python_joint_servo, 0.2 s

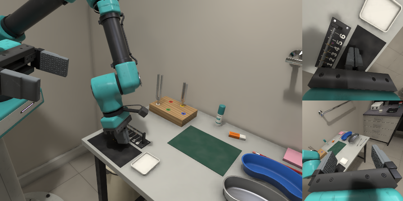R joints -17 10 145 23 -53 149, 495 -224 339, 97 4 -23, 5 -100 0, 94. L joints -15 55 103 114 -20 -123, 576 1 29, 30 -9 -95, -30 -95 -1, 1. Camera 700 -537 480, -6 88 -47, 99 10 6
right.servo_j([-0.295, 0.166, 2.539, 0.409, -0.930, 2.608])
right.gripper.move(0.094)
left.servo_j([-0.261, 0.953, 1.798, 1.990, -0.350, -2.150])
left.gripper.move(0.001)

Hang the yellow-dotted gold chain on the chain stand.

left.servo_j([-0.288, 0.929, 1.788, 1.996, -0.433, -1.948])
left.gripper.move(0.005)
